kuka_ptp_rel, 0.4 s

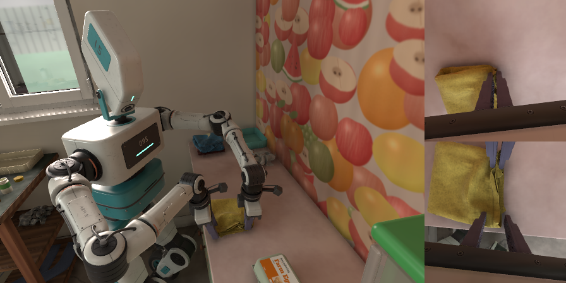R joints 77 32 -87 115 -105 75 59, 402 -21 26, 10 27 -96, 42 -88 -21, 41. L joints 93 1 -109 59 104 -88 -100, 509 45 19, -13 17 -98, 41 -89 -21, 7. Torso joints 228. Base. Camera 694 -636 701, -37 83 -43, 93 37 -8

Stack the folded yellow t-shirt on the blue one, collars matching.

R: PTP_REL {A1 -0.44, A2 0.05, A3 -0.29, A4 -0.10, A5 -0.53, A6 -0.36, A7 -0.07}
R: GRIP(44.3)
L: GRIP(5.8)
